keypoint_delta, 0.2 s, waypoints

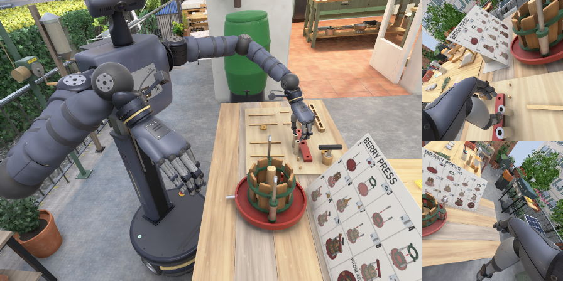R -105 358 376, 0 100 0, 81 0 -58, 96, tips 15 -12 123, 21 106 124, 4 106 125, -13 107 122, -28 104 102. L 313 626 839, 0 100 0, -41 0 91, 36, tips 15 -21 125, 24 -72 125, 6 -72 125, -10 -40 67, -21 -39 59. Base. Camera 745, -6 59 80, 100 10 0

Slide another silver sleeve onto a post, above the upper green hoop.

R500500500t500500500 L501511505498500505502501496t500500499i500500500m500500500r500500500l500500500 B500500500
